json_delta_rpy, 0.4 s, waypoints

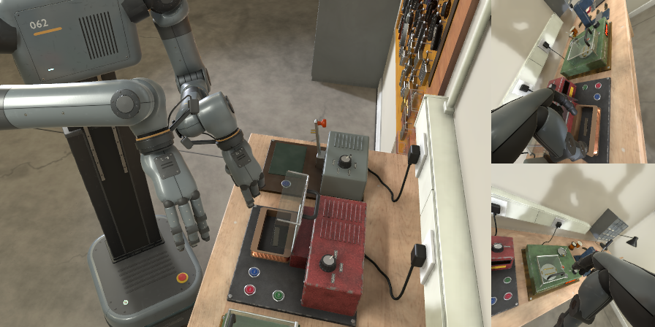R 616 56 355, 1 0 -100, 100 -1 1, 96, tips 17 -13 122, 29 106 123, 6 107 125, -18 107 121. L 478 245 175, -11 18 -98, -99 -9 10, 32, tips 17 -13 123, 27 -80 125, 6 -44 75, -13 -40 67. Camera 1128 -78 1008, -63 31 -71, 46 89 -1

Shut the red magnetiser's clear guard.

{"right": {"position": {"x": 0.0, "y": 0.2, "z": -0.1}}, "left": {"position": {"x": 9.9, "y": 10.4, "z": 47.9}, "rotation": {"roll": -4.4, "pitch": 4.1, "yaw": 16.3}, "thumb": {"thumb_x": 0.1, "thumb_y": 0.0, "thumb_z": 0.0}, "index": {"index_x": 0.0, "index_y": -0.3, "index_z": 0.0}, "middle": {"middle_x": 0.0, "middle_y": -0.2, "middle_z": -0.7}, "ring": {"ring_x": -0.2, "ring_y": -0.7, "ring_z": -0.4}}}
